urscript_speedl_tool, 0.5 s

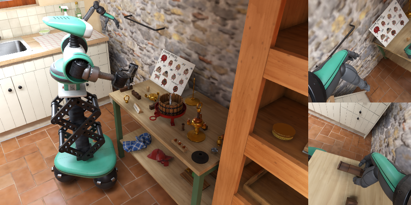R -233 1120 1968, -6 97 -25, -36 21 91, 26, tips 15 18 124, 15 75 125, 7 44 74, -10 40 66, -22 39 60. L -372 697 2250, 0 100 0, -95 0 -31, 96, tips 15 12 123, 21 -106 124, 4 -106 125, -13 -107 122, -28 -104 102. Base. Camera 1889, 0 55 84, 100 1 0

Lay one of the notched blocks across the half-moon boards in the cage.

speedl(in_tool([-0.001, 0.000, 0.002, 0.00, 0.00, 0.00]), a=5) # right
rq_move(207) # right
set_thumb([0.000, 0.012, 0.000]) # right
set_index([0.000, -0.008, 0.000]) # right
set_middle([0.000, 0.000, 0.000]) # right
set_ring([0.000, 0.000, 0.000]) # right
set_little([0.000, 0.000, 0.000]) # right
speedl(in_tool([0.000, 0.000, 0.000, 0.00, 0.00, 0.00]), a=5) # left
rq_move(0) # left
set_thumb([0.000, 0.000, 0.000]) # left
set_index([0.000, 0.000, 0.000]) # left
set_middle([0.000, 0.000, 0.000]) # left
set_ring([0.000, 0.000, 0.000]) # left
set_little([0.000, 0.000, 0.000]) # left
set_base([0.000, 0.000, 0.000])
